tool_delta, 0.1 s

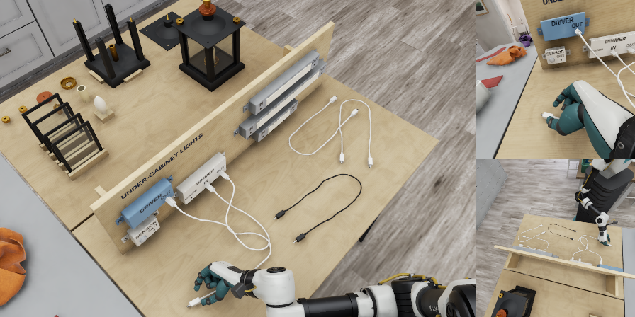R -97 1017 287, -62 70 -35, -49 0 87, 13, tips 15 27 124, 15 67 126, 6 44 74, -10 41 66, -21 39 60. Base. Camera 1058, 0 82 57, 100 0 0

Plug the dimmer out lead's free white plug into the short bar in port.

R495500515500492500499t499500500i500500500m500500499r500500500l500500500 B500500500
